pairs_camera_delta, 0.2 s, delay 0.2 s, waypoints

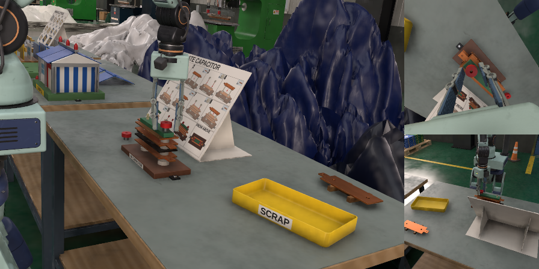R -96 -34 1199, -9 95 29, -100 -7 -6, 43. Base. Camera 457, 9 -95 -29

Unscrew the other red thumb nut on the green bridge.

position x=+0 y=+0 z=+0 rotation rx=-5.0 ry=+52.5 rz=+15.8 | base forward=+1 left=+0 turn_left=+0.0
